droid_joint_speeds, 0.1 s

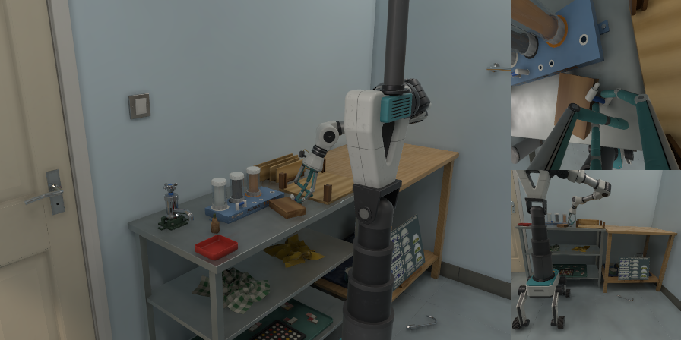R joints 54 69 -76 115 -109 53 -2, 455 -182 843, 27 33 -91, -60 -68 -42, 47, tips 0 54 154, 16 9 199, -15 9 200. Torso joints 399. Base. Camera -608 1134 1506, 67 -68 -30, -72 -70 -1

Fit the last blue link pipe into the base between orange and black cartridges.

[0.00, 0.00, 0.00, 0.00, 0.00, 0.00, 0.00, 0.75, 0.000, 0.000, 0.000, -0.013, -0.009, 0.005, 0.014, -0.004, 0.005, 0.000, 0.000, 0.000, 0.00]
